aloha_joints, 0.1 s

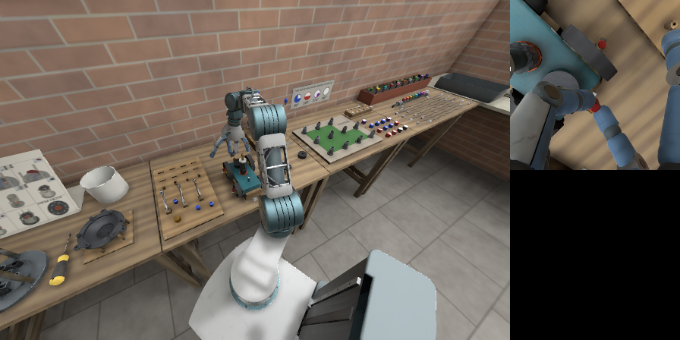R joints 82 -42 33 75 -36 71 21, 474 -369 993, 9 17 -98, 89 -45 0, 5, tips 0 -13 156, 98 0 155, 0 11 156, -98 0 156. Torso joints 586. Base. Head -54 46. Camera -13 98 1559, 40 -56 -72, -81 -59 0
[1.434, -0.741, 0.572, 1.311, -0.625, 1.244, 0.372, 0.03, 0.000, -0.013, 0.156, 0.098, 0.000, 0.155, 0.000, 0.011, 0.156, -0.098, 0.000, 0.156, 0.586, 0.000, 0.000, 0.000, -0.946, 0.810]

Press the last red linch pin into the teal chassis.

[1.557, -0.782, 0.533, 1.339, -0.661, 1.271, 0.329, 0.00, 0.000, 0.007, 0.143, 0.098, 0.000, 0.155, 0.000, -0.022, 0.131, -0.098, 0.000, 0.156, 0.586, 0.000, 0.000, 0.000, -0.945, 0.810]
